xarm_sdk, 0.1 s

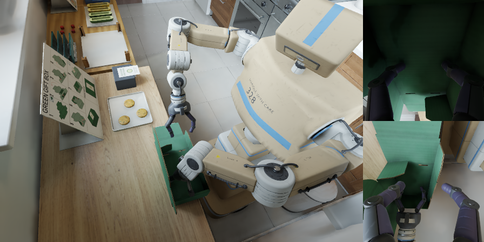R 404 -81 864, 4 45 -89, -100 8 0, 71, tips 0 -44 146, 0 43 147. L 465 75 769, -3 -20 -98, 100 -8 -1, 70, tips 0 43 146, 0 -43 147. Base. Camera 636 318 1608, -28 -50 -82, -92 40 7
right.set_servo_cartesian([404.4, -80.8, 864.1, 179.9, 26.8, -94.7])
right.set_gripper_position(476)
right.move_thumb(0.0, -43.8, 146.3)
right.move_index(0.0, 43.4, 146.7)
left.set_servo_cartesian([465.4, 75.0, 768.8, -179.5, 11.5, 85.3])
left.set_gripper_position(470)
left.move_thumb(0.0, 43.3, 146.1)
left.move_index(0.0, -42.9, 146.7)
base.move(0.0, 0.0, 0.0)

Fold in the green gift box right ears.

right.set_servo_cartesian([404.7, -80.9, 863.9, 180.0, 26.8, -94.7])
right.set_gripper_position(475)
right.move_index(0.0, 43.7, 146.8)
left.set_servo_cartesian([464.7, 75.4, 761.2, -180.1, 11.4, 85.2])
left.set_gripper_position(472)
left.move_thumb(0.0, 43.0, 146.3)
left.move_index(0.0, -43.2, 147.5)
base.move(0.0, 0.1, 0.0)
